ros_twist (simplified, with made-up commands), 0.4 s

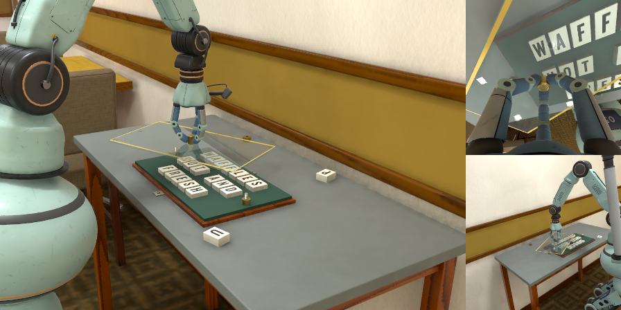R 405 50 80, 0 2 -100, -91 -41 -1, 13, tips 0 -13 146, 12 7 146, -14 9 146. Base. Camera -435 -941 498, 66 67 -34, 71 -71 0

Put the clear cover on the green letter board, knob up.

twist: {linear: {x: -0.093, y: -0.206, z: -0.005}, angular: {x: 0.01, y: 0.01, z: -0.83}}
gripper: {position: 0.032}
thumb: {thumb_x: 0.000, thumb_y: 0.000, thumb_z: 0.000}
index: {index_x: 0.000, index_y: 0.000, index_z: 0.000}
middle: {middle_x: 0.000, middle_y: 0.000, middle_z: 0.000}
cmd_vel: {linear: {x: 0.000, y: 0.000}, angular: {z: 0.000}}
